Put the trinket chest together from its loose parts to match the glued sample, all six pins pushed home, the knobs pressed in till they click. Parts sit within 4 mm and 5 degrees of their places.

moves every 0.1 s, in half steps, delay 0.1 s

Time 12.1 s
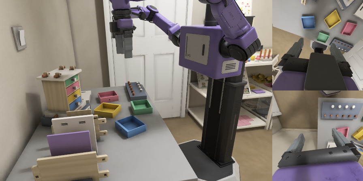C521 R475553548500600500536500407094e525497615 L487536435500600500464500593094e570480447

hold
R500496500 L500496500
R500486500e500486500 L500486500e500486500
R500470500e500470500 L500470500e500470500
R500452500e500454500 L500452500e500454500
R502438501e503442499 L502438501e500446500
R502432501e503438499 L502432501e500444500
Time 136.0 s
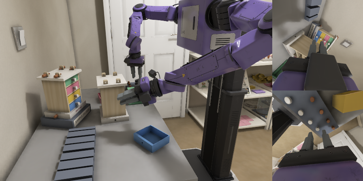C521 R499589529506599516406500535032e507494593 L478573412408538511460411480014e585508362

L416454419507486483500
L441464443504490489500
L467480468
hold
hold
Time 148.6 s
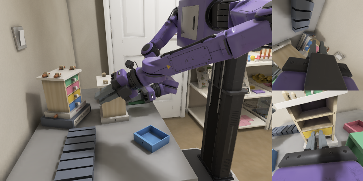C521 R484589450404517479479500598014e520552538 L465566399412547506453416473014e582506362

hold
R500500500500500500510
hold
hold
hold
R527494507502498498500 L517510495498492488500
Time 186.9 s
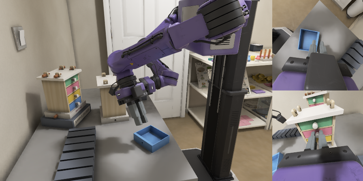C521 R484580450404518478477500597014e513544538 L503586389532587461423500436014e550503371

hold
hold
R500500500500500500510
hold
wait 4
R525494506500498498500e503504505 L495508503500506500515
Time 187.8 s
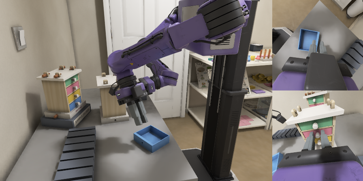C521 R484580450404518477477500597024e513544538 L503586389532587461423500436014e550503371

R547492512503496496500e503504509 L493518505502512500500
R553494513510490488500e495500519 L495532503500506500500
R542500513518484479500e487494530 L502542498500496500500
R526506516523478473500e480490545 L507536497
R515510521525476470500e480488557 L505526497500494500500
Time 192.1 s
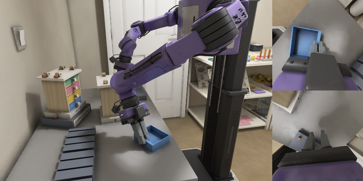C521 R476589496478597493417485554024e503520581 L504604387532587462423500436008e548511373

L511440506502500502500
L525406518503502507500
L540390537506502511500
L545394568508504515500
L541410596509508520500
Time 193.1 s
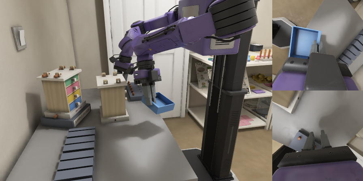C521 R476589496478597493417485554024e503520581 L511580418506595469417487446008e553503370

L461510648516530535500e428522545
L456510641516532537500e431524547
L454508630516534537500
L456508618516534537500
L455504608516536537500
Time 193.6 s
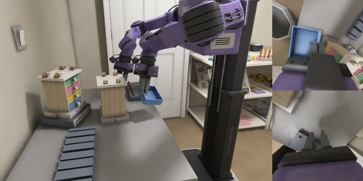C521 R476589496478597493417485554024e504520581 L502581445477595480412471462008e540507379

L459502597516536537500
L461500587514536537500
L463498577514536537500
L466496571514536539500
L467496563514536539500e501526504
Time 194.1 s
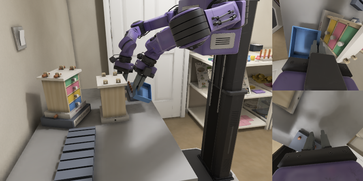C521 R476589496478597493417485554024e504520581 L495581462451587498415451480008e535510384

L472496558514536539500e506526499
L477496551512536538500e513530494
L480494545512534538500
L483494538512534538500
L486494532512534538500
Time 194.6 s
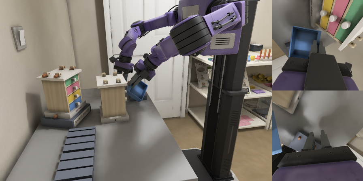C521 R476589496478597493417485554024e503520581 L490580472432571519428431494008e537515383

L490496525512534538500
L495498519512534538500
L500498514512534538500
L504498511512534538500
L509500506512534538500
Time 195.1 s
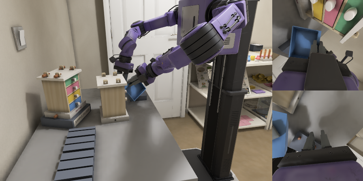C521 R476589496478597493417485554024e503520581 L488579476422548541448415503008e545520378

L510500500512534538500
L515504494512534538500
L518506491511532540500
L525510486509532540500
L527512482509532540500
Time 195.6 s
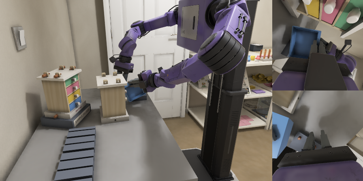C521 R476589496478597493417485554024e504520581 L491580475424523561474404504008e557526373

L532514477509532540500
L535518475512532538500
L534528479509528530500
L525532486507522521500
L515528492504512511500
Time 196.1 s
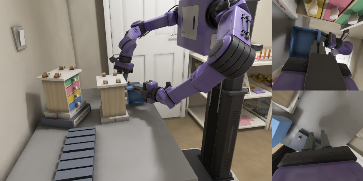C521 R476589496478597493417485554024e503520581 L497585471435502576498400500008e560528372

L507518497
L502508500
hold
hold
L500502500500500500516
hold
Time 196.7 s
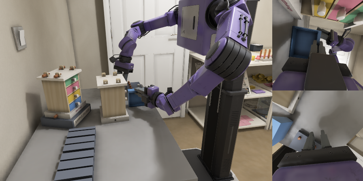C521 R476589496478597493417485554024e503520581 L498587470436500577500400499008e559529373

L500500500
hold
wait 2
R535488534506498491508 L515500484e520496489
R568476566512496480500 L530500465
R600468592519490471500 L544500445503496496500
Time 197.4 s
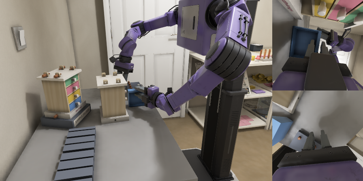C521 R478589498480598494417486554032e504519584 L498587469436500577500400499024e561529372

R612470596526486468500 L547498435506490491500
R603478588530480467500e512470537 L541498428511482484500
R587490575530476468500 L529498422516476476500
R560512555525476474500 L520498416519472471500
R537528535517480481500 L511498413519470469500
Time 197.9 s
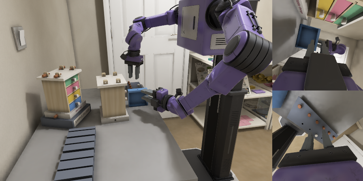C521 R497584516500600509409496542032e507513592 L507587456429502571491401493024e572523366

R517532519512488488500 L503496409519470469500
R507522507 L498496406519470469500
R502512502502498498500 L494496404521470469500
L492498403521470469500
L492498403521470469500
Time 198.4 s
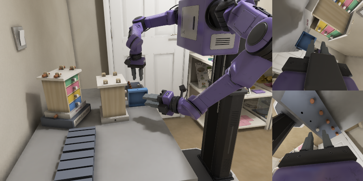C521 R500589519506598516406500535032e506514591 L507586437417510555472407476024e583514363

L492498405521470469500
L494498406521470469500
L496498406521470471500
L498498406521470471500
L499496413521472471500
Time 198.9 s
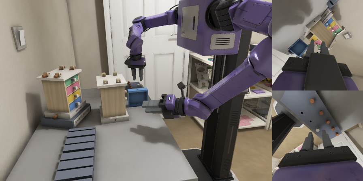C521 R500589519506599516406500535032e506514591 L505586418411522540461420456024e595507362

L498496437516480478500
hold
hold
hold
hold
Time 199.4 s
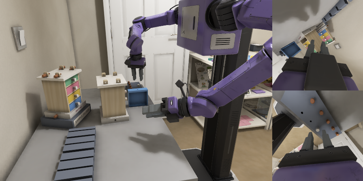C521 R500589519506599516406500535032e506514591 L505585408410529532457429445024e601504363

hold
R502518502
R501536504
R501554506
R501556506 L500500500
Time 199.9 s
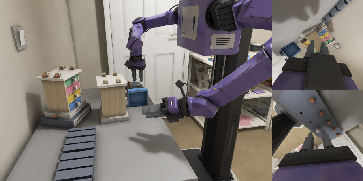C521 R500593519506599516406500535032e507516591 L505585408410529532457429445024e601505363

R499544504
R500528502
hold
hold
hold
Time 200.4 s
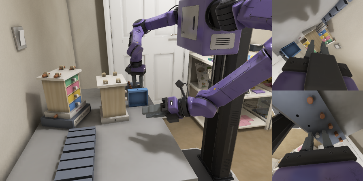C521 R500599520506599516406500535032e507518590 L505585408410529532457428445024e601504363

R500500500500500500468
hold
hold
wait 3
R501472496500498500500
R500442488500496500500
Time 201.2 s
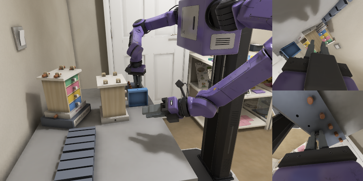C521 R500599520506599516406500535014e507518590 L505585408410529532457428445024e601505363

R498414461502486500500
R499404433504476501500
R496408402506466501500e455460407
R496420382504464503500
R498436370502462502500
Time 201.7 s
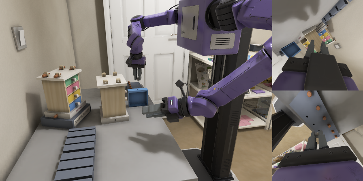C521 R500583509503598519402499522014e500510578 L505585408410529532457428445024e601504363

R501448362500460502500
R502468358498460500500
R502486358498460498500
R501516374496464497500
R499536398494468497500
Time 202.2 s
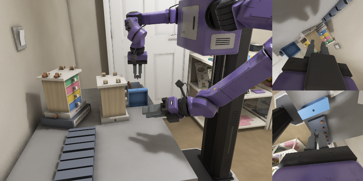C521 R500575481498598519400499495014e497506551 L505585408410529532457428445024e601504363

R498540437
R497528469
R497516491498496500500
hold
hold
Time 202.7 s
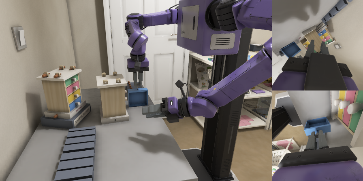C521 R499580471497599517401500483014e498509543 L505585408410529532457428445024e601504363

hold
R500500500
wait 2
R500504500
R500508500
R500514500
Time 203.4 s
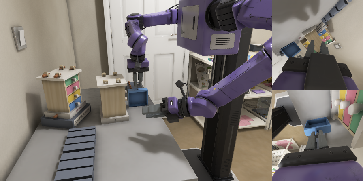C521 R499581471497598517401500483014e498509543 L505585408410529532457428445024e601504363

R500516500
R500518500
R500518500
R500520502
R500520502
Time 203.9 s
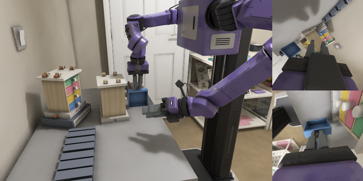C521 R499584470497598517401500483014e498511543 L505585408410529532457428445024e601504363

R500520502
hold
R500518502
R500514502
R500502502
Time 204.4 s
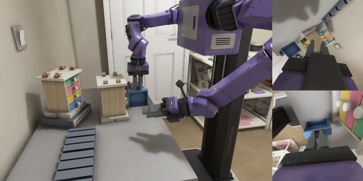C521 R499584470496598517401499483014e498511543 L506585408410529532457428445024e600504363

R500488502
R500474500
R500464500
R502468500
R502482500
